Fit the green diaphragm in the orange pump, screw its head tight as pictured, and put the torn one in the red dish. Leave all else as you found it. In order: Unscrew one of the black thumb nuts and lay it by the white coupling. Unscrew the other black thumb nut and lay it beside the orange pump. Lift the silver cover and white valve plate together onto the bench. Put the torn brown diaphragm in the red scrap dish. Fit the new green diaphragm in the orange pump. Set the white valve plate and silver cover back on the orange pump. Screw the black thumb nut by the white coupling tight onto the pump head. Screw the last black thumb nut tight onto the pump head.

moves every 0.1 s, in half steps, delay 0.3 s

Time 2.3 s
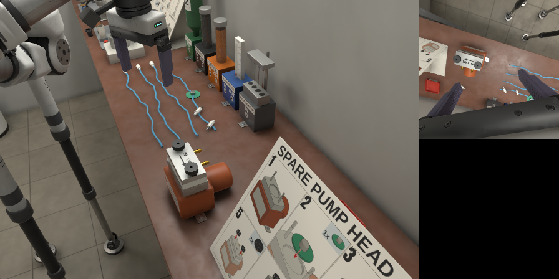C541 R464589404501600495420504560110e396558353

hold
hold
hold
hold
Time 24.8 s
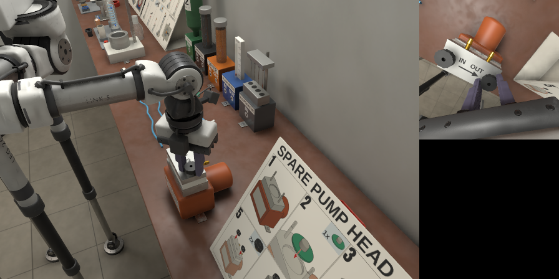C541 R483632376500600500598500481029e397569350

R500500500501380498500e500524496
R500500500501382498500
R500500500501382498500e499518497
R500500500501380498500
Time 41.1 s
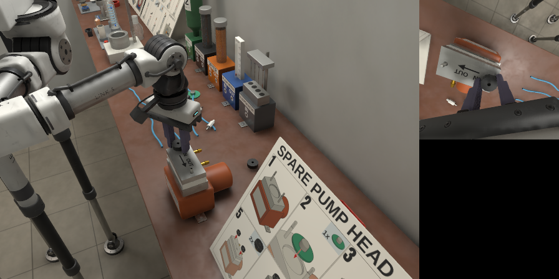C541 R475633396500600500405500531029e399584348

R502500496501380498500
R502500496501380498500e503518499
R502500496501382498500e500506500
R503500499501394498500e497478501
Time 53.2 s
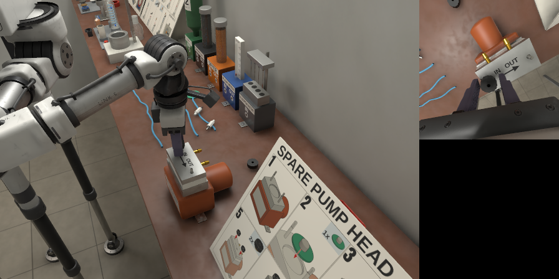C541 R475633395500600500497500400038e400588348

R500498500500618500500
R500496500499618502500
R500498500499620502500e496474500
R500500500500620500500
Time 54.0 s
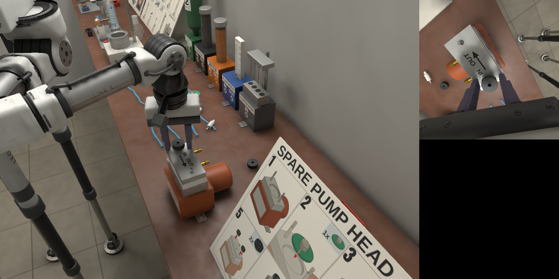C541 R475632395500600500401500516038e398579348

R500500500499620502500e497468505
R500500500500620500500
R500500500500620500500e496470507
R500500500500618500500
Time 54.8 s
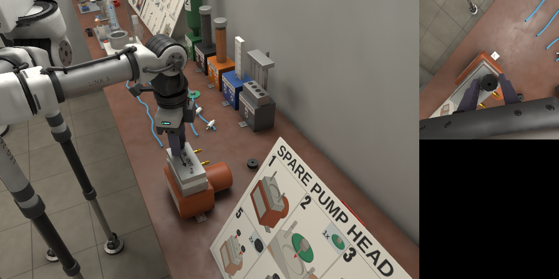C541 R475632395500600500537500593038e397566351

R500498500499620502500
R500500500499616502500e499494502
R500500500500606500500e499514497
R499500502500592500484
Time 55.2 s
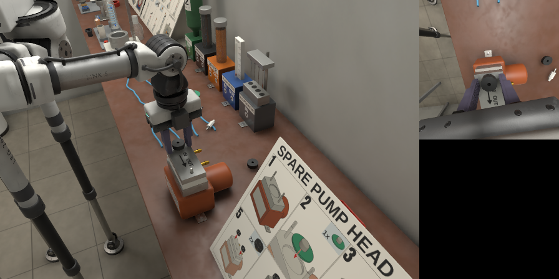C541 R475632395500600500596500528038e397562352

R500500500500564500500
R500500500500536500500
R500500500500514500500
hold
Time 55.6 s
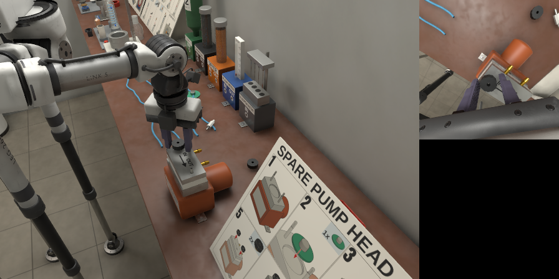C541 R475632395500600500593500462038e397562352

hold
hold
R501500498498500499491
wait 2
R501500498500462500500
R501500498500422500500
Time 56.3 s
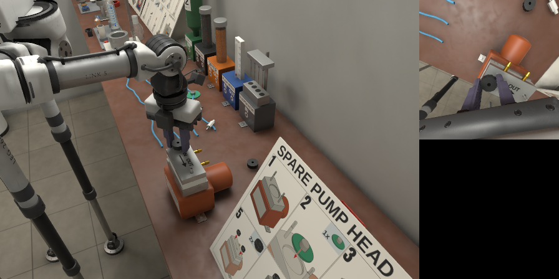C541 R475632396500600500590500457029e396562352

R501500498501398498500e502530492
R500500500501386498500
R500500500501382498500e502532492
R500500500501380498500
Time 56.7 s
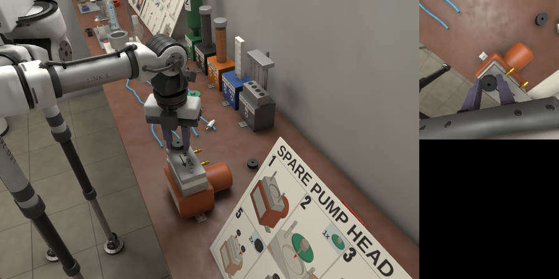C541 R475632396500600500600500503029e397566351

R500500500501380498500e501532494
R501500498501380498500
R501500498503380499500e498526495
R500500500503382499500
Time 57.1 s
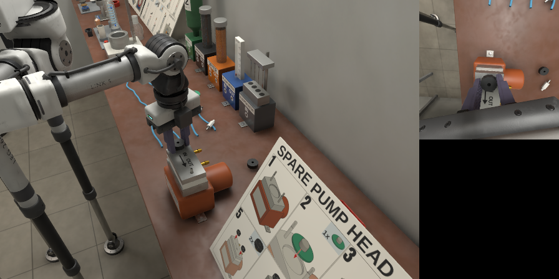C541 R475632396499600499560501580029e398573349

R501500498503382499500e500526496
R501500498503380499500
R501500498503380499500e504528497
R501500498503380499500
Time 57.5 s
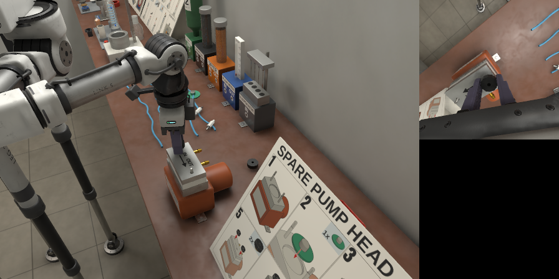C541 R475632396500600500475500597029e399579348

R501500498501380498500e504522500
R501500498501382498500
R501500498500382500500e501514498
R501500498501380498500
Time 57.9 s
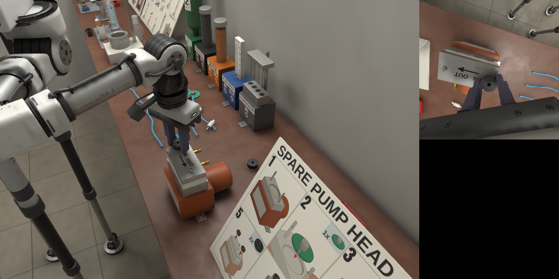C541 R475632396500600500409500541029e399585348

R501500498501380498500e497490501
R502500496501382498500e493476501
R502500496501382498500e496492500
R501500498501382498500
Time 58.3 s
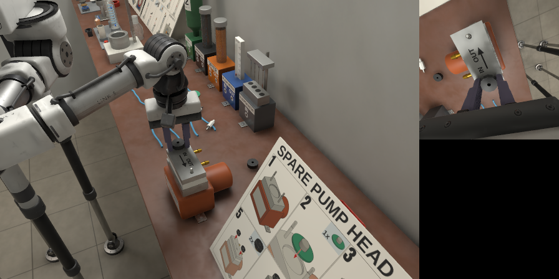C541 R475632396500600500411500454029e400587348

R501500498501392498500e503522499
R503500499501408498510
R503500499503436499500
R503500499503470499500e498504499
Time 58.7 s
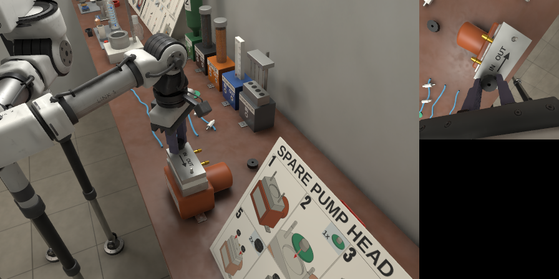C541 R475632396500600499477499403029e400588348

R503500499501522498500
R501500498500570500500e496488500
R500500500500600500500
R500500500500614500500e493478501
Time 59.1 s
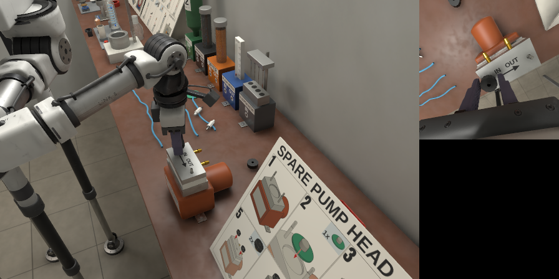C541 R475632395500600500497500400039e400589348

R500500500500618500500
R500500500499620502500
R500498500499620502500e496472500
R499500502500618500500
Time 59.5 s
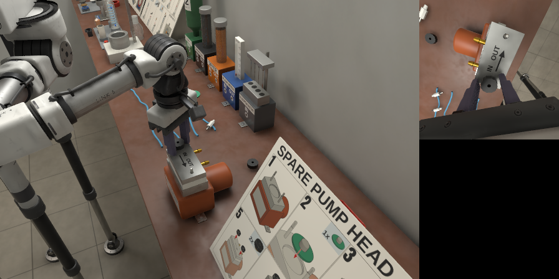C541 R475632395500600500426500433039e399585348

R499500502500618500500e495476502
R500500500499620502500
R500500500499620502500e498474504
R500500500500620500500
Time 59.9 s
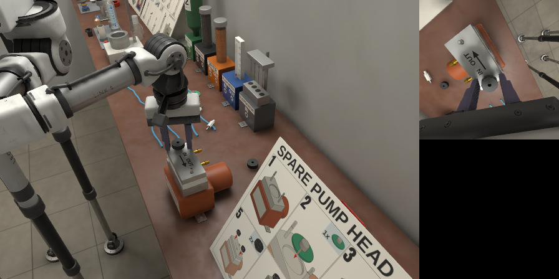C541 R475632396500600500401500516039e398580348

R500500500500620500500e493468505
R500500500499618502500
R500500500499618502500
R500500500500620500500e498470508
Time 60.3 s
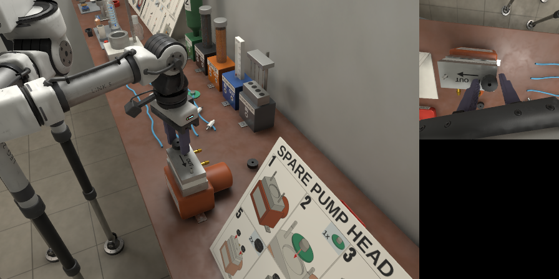C541 R475632395500600500451500587039e398574349

R498500499500620500500
R500500500500620500500e497464510
R500500500499620502500
R500500500499618502500
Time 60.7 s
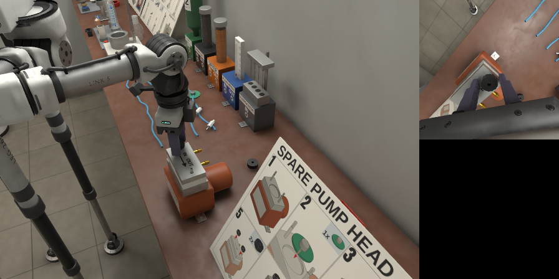C541 R475632395500600500538500593039e397567350

R500500500500618500500e499498502
R500500500500618500500
R500500500500608500500e501498503
R500500500499592502484e502512496
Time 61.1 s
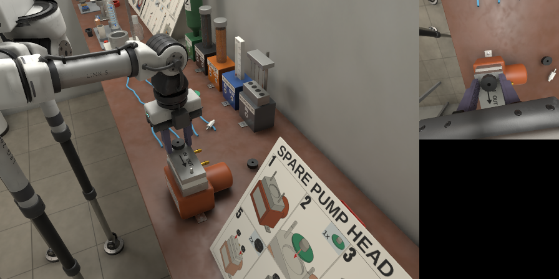C541 R475632395500600500596500528039e397562352

R500500500500562500500
R500500500500528500500
R500498500500478500500
R500498500500432500500
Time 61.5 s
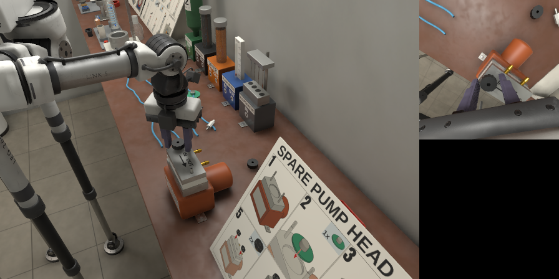C541 R475632395500600500593500463039e397563352

R502498501501400498500e502528492
R502496501501386498500
R502496501501382498500e504532493
R500494500501380498490
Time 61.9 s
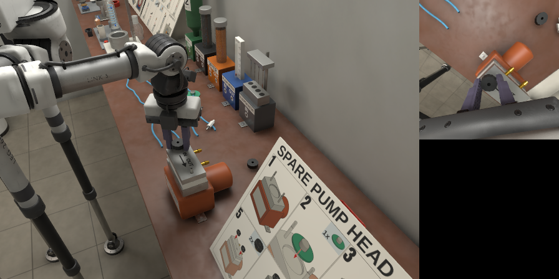C541 R475632395500600500600500503029e397567350

R500494500501380498500e501530494
R500494500503380499500
R500494500503380499500e505528496
R500494500501382498500
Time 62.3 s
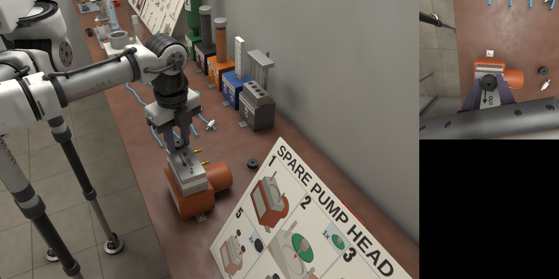C541 R475632395500600500560500580029e398574349

R500494500501382498500e504524497
R498494499503380499500e501520498
R499494497503380499500
R499494497501380498500e503522499
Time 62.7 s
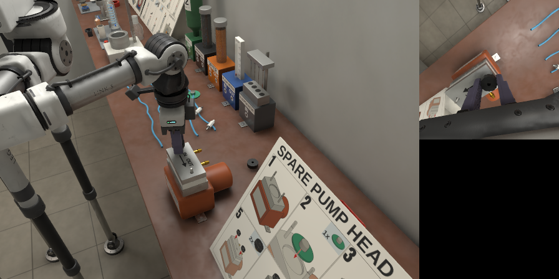C541 R475632396500600500476500597029e399580348

R499494497501380498500
R499494497500382500500e503514499
R501494498500382500500e501506498
R502494496501380498500e499484502
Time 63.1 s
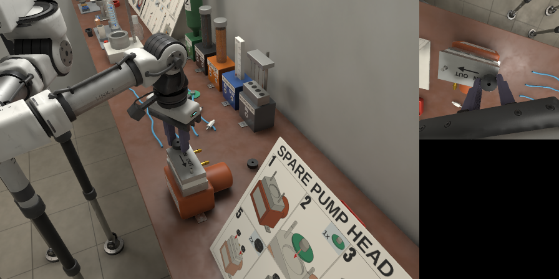C541 R475632396500600500409500541029e399586348

R502494496501380498500e496484500
R502494496501382498500
R502494496501382498500e503516499
R502494496501382498500e496488500
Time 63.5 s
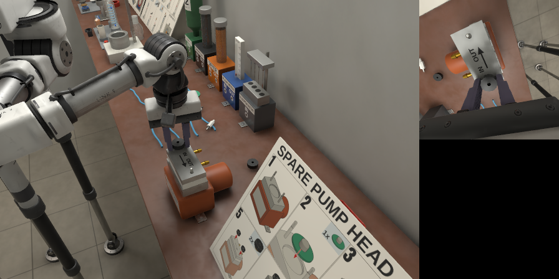C541 R475632396500600500411500454029e400585348

R501496498501392498500e493474501
R501500498501404498500
R501500498501420498500e502508501
R503500499500436500500
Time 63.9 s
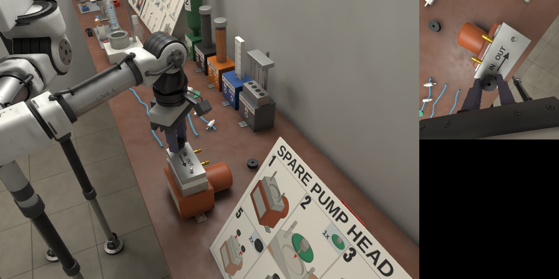C541 R475631396500600500477500403029e399585348

R503500499500454500500
R503500499501470498500
R501500498501486498500
hold
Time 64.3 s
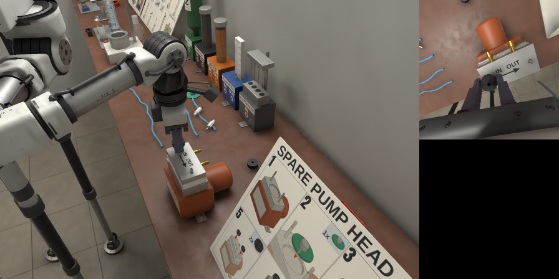C541 R475631396499600500526500403029e400587348

hold
R503484499498504499500e502482501
R502468505498508499500e502470501
R501466528500512500500
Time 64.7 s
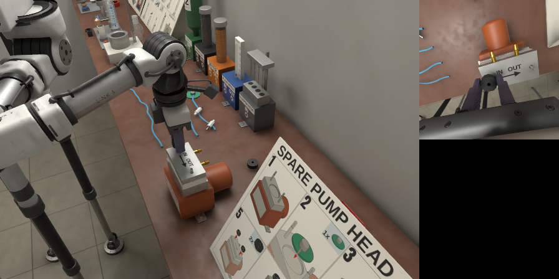C541 R475631396500600501532501405029e400588348

R498476555500516500500
R496506571499520502500
R496538575499522502500e550500504
R497566564500518500500e545512506
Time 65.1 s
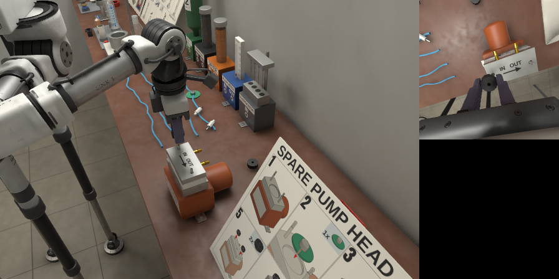C541 R475625402500600500525500403029e404582348

R497584553503514499500e534528504
R497592544503512499500
R499590540500512500500
R498584533500512500500
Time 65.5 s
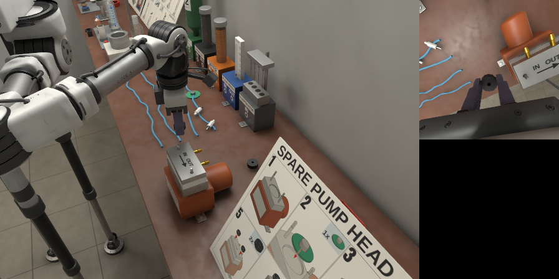C541 R474638416500600500511500401029e413585349

R499576527500512500500
R498560517500508500500
R500544509500504500500
R501534503
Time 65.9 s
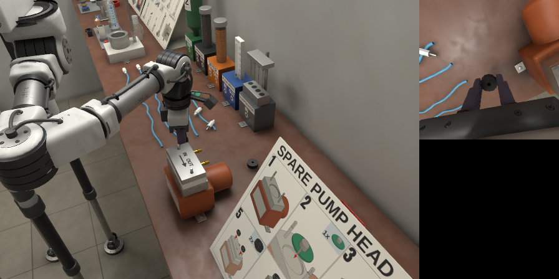C541 R474657423500600500502500400029e420594351

R500528500
R500516500
hold
hold
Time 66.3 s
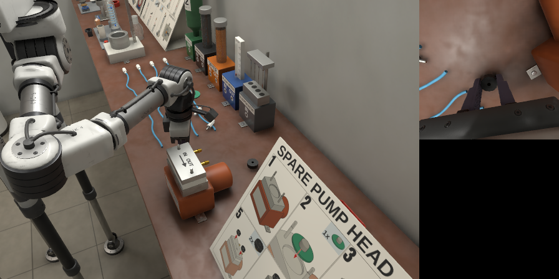C541 R474665424499600500500500400029e421599352

R500500500500500500513
hold
hold
hold
hold
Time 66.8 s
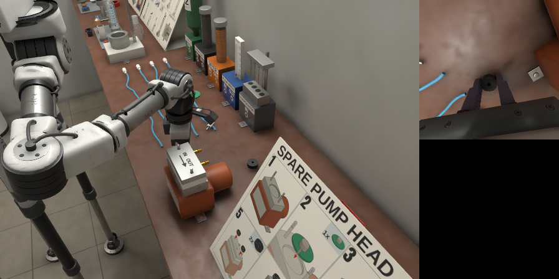C541 R474666424500600500500500400036e421599352

hold
R500482500500508500500
R501462498500520500500
R501436494500534500500e492468494
R501418489500546500528e491456495
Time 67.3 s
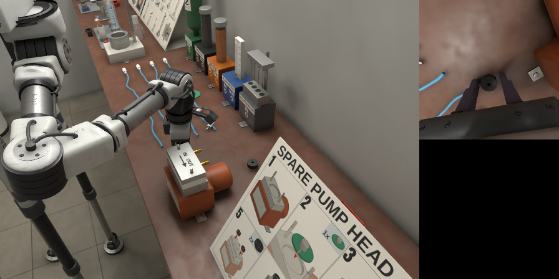C541 R474664424500600500498500400042e421599352

R502406483498546499500
R502402476498542499500
R504404463499546502500
R506412451501554503500
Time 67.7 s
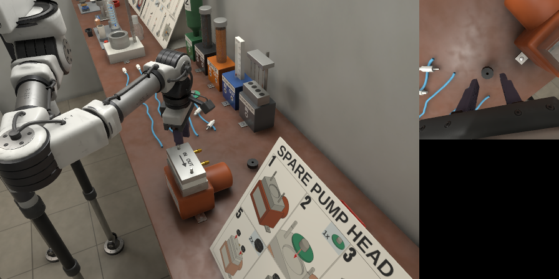C541 R474647422500600500468500405042e419590351

R510432430500558500500e447462492
R512454414500558500500e440472493
R513480403500552500500e439484495
R512502400500546500500
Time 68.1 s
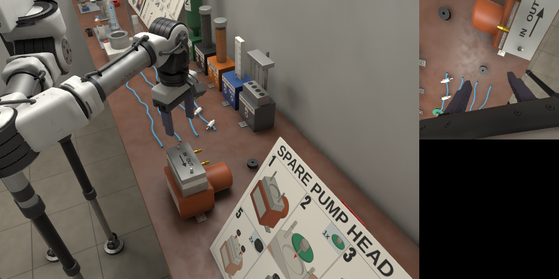C541 R476629411500600500435500424070e411581349

R511520415500542500500
R508532434499536502500
R505544462497520501500
R503550486498506499500e492520498
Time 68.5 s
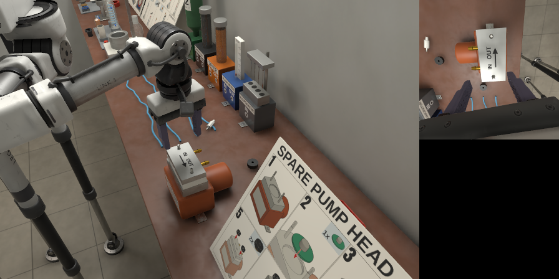C541 R478628391500600501412501453070e399581348

R502546496e494516499
R500536500
R500520500
R500506500
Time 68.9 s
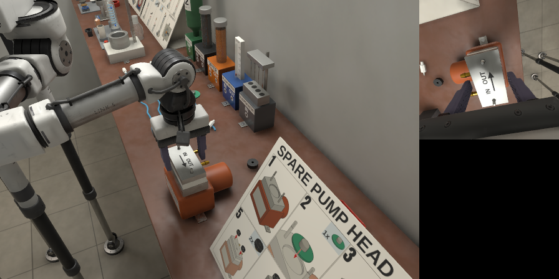C541 R479638386500600500408500461070e397585348

hold
hold
R500498500
R501498498500500500471
hold
